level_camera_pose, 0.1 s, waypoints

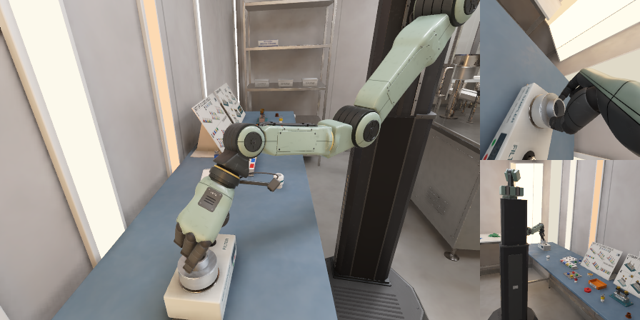R -105 399 399, -35 93 13, -36 0 -93, 27, tips 18 24 148, 20 87 149, 8 54 76, -14 52 68. Base. Camera 532, -2 41 91, 100 4 0
R474600350465593513464500407027t500500500i500500500m500500500r500500500 B500500500

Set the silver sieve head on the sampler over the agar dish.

R473600350492599508424499435011t504516497i502486497r500499500
